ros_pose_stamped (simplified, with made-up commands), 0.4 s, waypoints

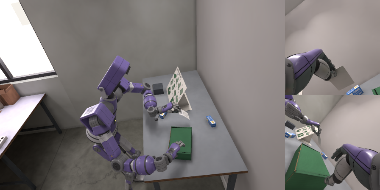R 553 -148 148, 31 51 -80, 34 73 60, 65, tips 15 7 124, 21 86 125, 4 87 125, -12 87 122. L 528 192 204, 84 19 -51, -50 -12 -86, 0, tips 15 -39 124, 21 -50 126, 4 -52 124, -12 -49 121. Base. Camera 699 -948 1226, -30 76 -58, 95 25 -17
right_pose: {position: {x: 0.5531, y: -0.1477, z: 0.1481}, orientation: {x: 0.213, y: 0.925, z: 0.300, w: 0.096}}
right_gripper: {position: 0.0646}
right_thumb: {thumb_x: 0.0150, thumb_y: 0.0070, thumb_z: 0.1243}
right_index: {index_x: 0.0212, index_y: 0.0865, index_z: 0.1252}
right_middle: {middle_x: 0.0038, middle_y: 0.0867, middle_z: 0.1253}
right_ring: {ring_x: -0.0121, ring_y: 0.0873, ring_z: 0.1220}
left_pose: {position: {x: 0.5278, y: 0.1920, z: 0.2040}, orientation: {x: -0.682, y: 0.538, z: -0.309, w: 0.386}}
left_gripper: {position: 0.0000}
left_thumb: {thumb_x: 0.0153, thumb_y: -0.0394, thumb_z: 0.1241}
left_index: {index_x: 0.0209, index_y: -0.0504, index_z: 0.1257}
left_middle: {middle_x: 0.0044, middle_y: -0.0518, middle_z: 0.1244}
left_ring: {ring_x: -0.0124, ring_y: -0.0490, ring_z: 0.1208}
base: {forward: 0.0000, left: 0.0000, turn_left: 0.000}

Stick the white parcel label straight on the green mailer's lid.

right_pose: {position: {x: 0.5811, y: -0.1400, z: 0.1336}, orientation: {x: 0.270, y: 0.925, z: 0.234, w: 0.132}}
right_gripper: {position: 0.0301}
right_thumb: {thumb_x: 0.0150, thumb_y: 0.0248, thumb_z: 0.1244}
right_index: {index_x: 0.0212, index_y: 0.0665, index_z: 0.1252}
right_middle: {middle_x: 0.0038, middle_y: 0.0672, middle_z: 0.1254}
right_ring: {ring_x: -0.0121, ring_y: 0.0681, ring_z: 0.1211}
left_pose: {position: {x: 0.5336, y: 0.1151, z: 0.2007}, orientation: {x: -0.670, y: 0.575, z: -0.305, w: 0.356}}
left_gripper: {position: 0.0001}
left_thumb: {thumb_x: 0.0173, thumb_y: -0.0504, thumb_z: 0.1211}
left_index: {index_x: 0.0206, index_y: -0.0447, index_z: 0.1234}
left_middle: {middle_x: 0.0045, middle_y: -0.0489, middle_z: 0.1230}
left_ring: {ring_x: -0.0123, ring_y: -0.0486, ring_z: 0.1202}
base: {forward: -0.0001, left: 0.0000, turn_left: 0.000}
